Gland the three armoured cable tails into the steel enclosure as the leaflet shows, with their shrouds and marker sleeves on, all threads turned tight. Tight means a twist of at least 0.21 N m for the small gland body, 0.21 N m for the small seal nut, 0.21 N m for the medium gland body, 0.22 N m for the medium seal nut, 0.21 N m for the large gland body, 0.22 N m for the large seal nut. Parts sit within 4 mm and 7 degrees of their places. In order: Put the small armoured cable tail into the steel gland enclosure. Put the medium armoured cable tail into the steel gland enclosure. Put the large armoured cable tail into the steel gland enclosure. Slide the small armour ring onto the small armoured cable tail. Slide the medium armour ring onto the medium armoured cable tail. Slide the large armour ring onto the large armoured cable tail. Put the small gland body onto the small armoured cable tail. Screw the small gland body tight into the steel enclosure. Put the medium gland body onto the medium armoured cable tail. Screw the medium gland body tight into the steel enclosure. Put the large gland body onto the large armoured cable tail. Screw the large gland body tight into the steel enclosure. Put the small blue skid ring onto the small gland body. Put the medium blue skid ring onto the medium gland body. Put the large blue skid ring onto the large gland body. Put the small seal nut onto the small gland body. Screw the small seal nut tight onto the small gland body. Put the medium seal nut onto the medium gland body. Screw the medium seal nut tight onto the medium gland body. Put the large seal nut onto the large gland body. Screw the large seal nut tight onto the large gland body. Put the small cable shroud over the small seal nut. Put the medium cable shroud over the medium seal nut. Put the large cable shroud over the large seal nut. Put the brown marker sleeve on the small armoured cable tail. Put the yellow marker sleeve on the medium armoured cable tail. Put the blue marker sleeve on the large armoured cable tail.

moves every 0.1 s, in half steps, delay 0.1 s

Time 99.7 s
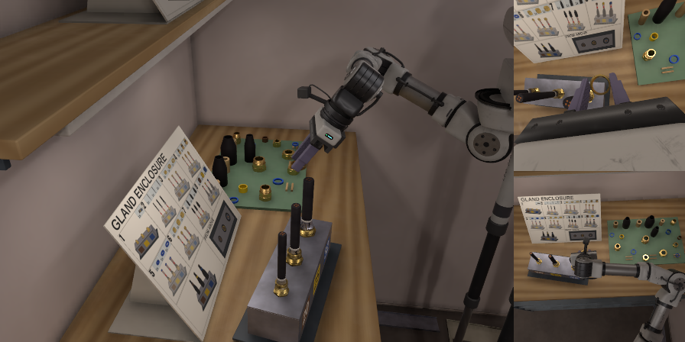C530 R521621470443582504507500600036e578591552

R518498430
R513518449
R507518472
hold
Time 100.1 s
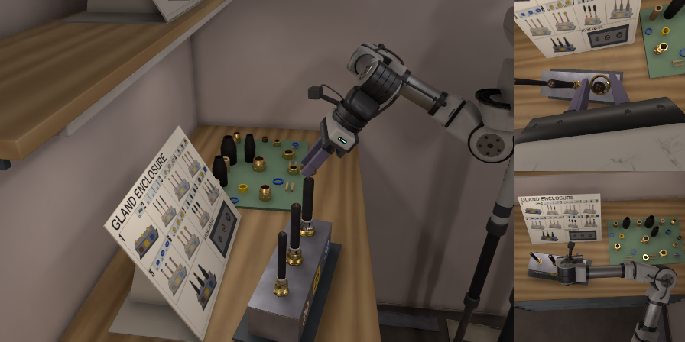C530 R525619455443582505507500600036e573586540

hold
hold
hold
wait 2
R498506502
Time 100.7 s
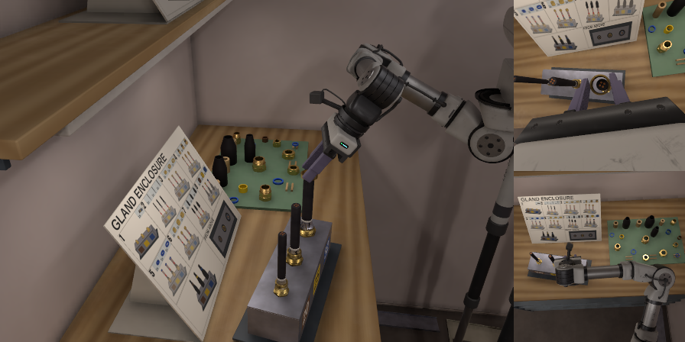C530 R525620454443582504507500600036e573586539

R498510502
R498516502
R500522500
R500536500
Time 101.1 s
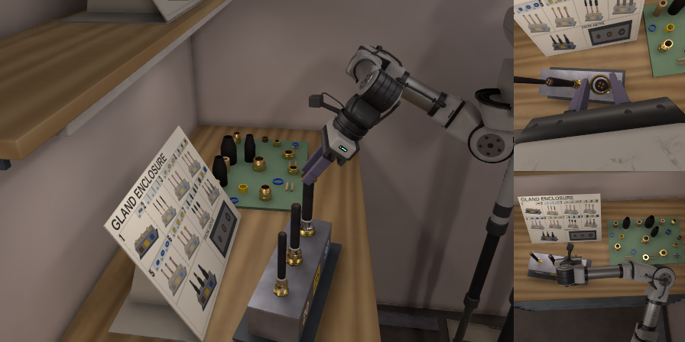C530 R525622455443582504507500600036e572587540

R500550500
R500562500
R500566500
R500570500
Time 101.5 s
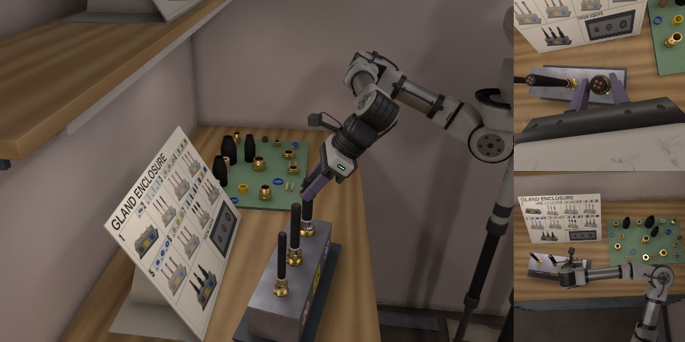C530 R525634455443582504507500600036e571591540

R500570500
R500562500
R502552500
R502538500
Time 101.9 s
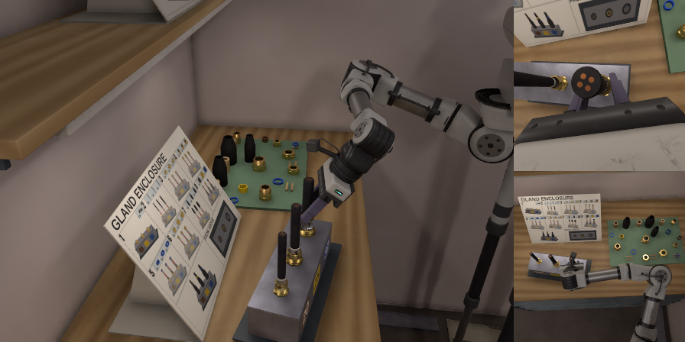C530 R524648455443582504507500600036e569597541

R500522500
R500510500
hold
hold
R500506500500500500513
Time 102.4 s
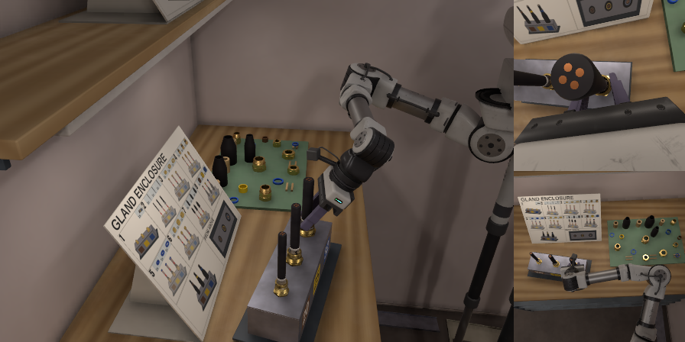C530 R525651455443582504507500600036e568599541

hold
hold
hold
hold
